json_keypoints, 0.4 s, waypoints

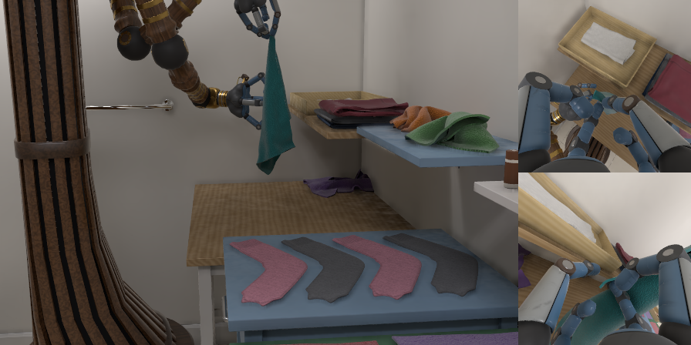R 629 41 1107, 85 -53 -5, -53 -85 0, 32, tips 0 -25 177, 34 0 132, 0 27 179, -34 0 133. L 590 -29 1346, 51 26 -82, 82 -43 37, 1, tips 0 7 177, 34 0 132, 3 -14 180, -34 0 132. Camera 46 -1943 1282, 25 95 -20, 97 -26 -1
{"right": {"points": [527.7, 103.9, 1114.0, 643.2, 62.8, 1107.4, 615.6, 18.4, 1107.5], "thumb": [0.0, -24.8, 177.2], "index": [34.0, 0.2, 132.2], "middle": [0.1, 27.1, 178.7], "ring": [-34.0, -0.2, 132.7]}, "left": {"points": [528.9, -60.1, 1444.5, 598.2, -33.6, 1349.6, 581.1, -24.7, 1341.9], "thumb": [0.0, 6.8, 176.8], "index": [34.3, -0.4, 132.0], "middle": [2.7, -13.6, 179.9], "ring": [-33.8, 0.2, 132.2]}}

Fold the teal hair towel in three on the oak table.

{"right": {"points": [528.3, 103.9, 1116.3, 643.3, 61.4, 1109.5, 615.4, 17.6, 1109.6], "thumb": [0.0, -24.7, 177.2], "index": [34.4, 0.2, 132.2], "middle": [0.1, 26.6, 178.6], "ring": [-34.4, -0.2, 132.8]}, "left": {"points": [528.6, -62.3, 1446.3, 597.4, -34.7, 1351.4, 580.9, -26.3, 1344.0], "thumb": [0.0, 3.5, 174.7], "index": [34.0, -0.4, 132.4], "middle": [0.5, -5.7, 175.9], "ring": [-33.5, 0.4, 133.0]}}
